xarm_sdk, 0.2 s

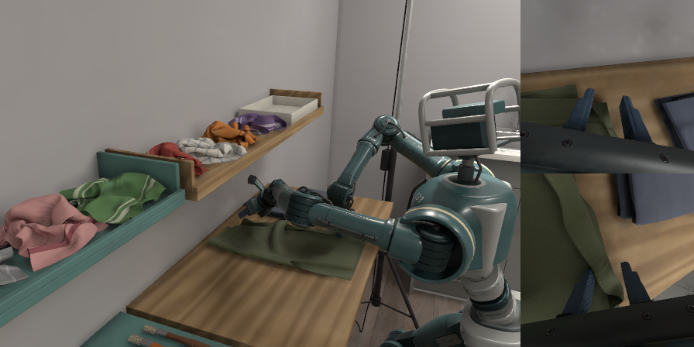R 397 -96 833, 14 -52 -84, 23 -81 54, 39. L 713 18 853, 75 -16 -64, -21 -98 1, 37. Base. Camera -111 1175 1509, 52 -79 -33, -83 -55 1
right.set_servo_cartesian([397.0, -95.9, 832.7, 147.4, 0.0, 15.5])
right.set_gripper_position(299)
left.set_servo_cartesian([713.2, 17.8, 853.0, 179.5, -50.1, -11.7])
left.set_gripper_position(286)
base.move(0.0, 0.0, 0.0)

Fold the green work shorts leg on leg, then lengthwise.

right.set_servo_cartesian([396.9, -95.7, 832.6, 147.4, 0.0, 15.5])
left.set_servo_cartesian([713.2, 17.8, 848.0, 179.5, -50.1, -11.7])
base.move(0.1, -0.2, 0.0)
